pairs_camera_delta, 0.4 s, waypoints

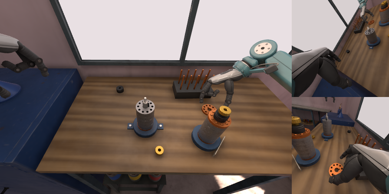R 262 22 494, -14 95 27, -92 -22 32, 47, tips 15 4 125, 15 89 125, 6 44 74. L -283 -37 299, 0 69 72, -52 62 -59, 48, tips 15 -3 124, 15 -90 125, 6 -44 74. Base. Head 1 46. Camera 1267, 0 -69 -72

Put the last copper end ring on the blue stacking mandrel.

R: position x=-1 y=+21 z=+22 rotation rx=+0.1 ry=+0.0 rz=+0.0 grip=-1 thumb thumb_x=+0 thumb_y=+0 thumb_z=+0 index index_x=+0 index_y=+0 index_z=+0 middle middle_x=+0 middle_y=+0 middle_z=+0 | L: position x=+0 y=+0 z=+0 grip=+1 thumb thumb_x=+0 thumb_y=+1 thumb_z=+0 index index_x=+0 index_y=+0 index_z=+0 middle middle_x=+0 middle_y=+0 middle_z=-1 | base forward=+0 left=+0 turn_left=+0.0
